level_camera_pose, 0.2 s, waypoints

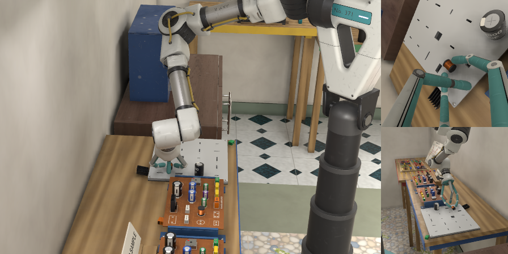R -45 1002 1713, 3 72 69, -2 70 -72, 47, tips 0 46 164, 19 11 199, -19 11 200. Base. Camera 1033, 1 45 89, 100 -2 0
R489750678503572569498570428047t500500500i500500500m500500500 B500500500

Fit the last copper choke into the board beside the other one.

R489753678502568573498573432047
